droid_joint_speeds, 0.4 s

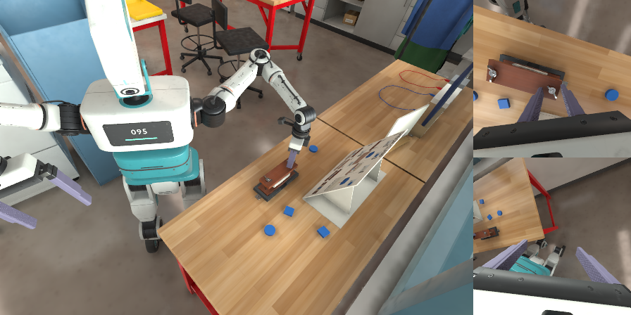R joints 141 38 -112 88 -40 94 -143, 420 -154 394, -3 26 -97, 19 -95 -26, 128. L joints 75 142 -91 120 95 -75 -143, 87 579 96, 0 0 -100, -86 51 0, 46. Torso joints 384. Base. Camera 777 199 948, -65 12 -75, 14 99 4

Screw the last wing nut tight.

[0.00, 0.00, 0.00, 0.00, 0.00, 0.00, 0.00, 0.00, 0.01, 0.03, 0.17, 0.01, 0.09, -0.15, -0.01, 0.64, 0.000, 0.000, 0.000, 0.000]
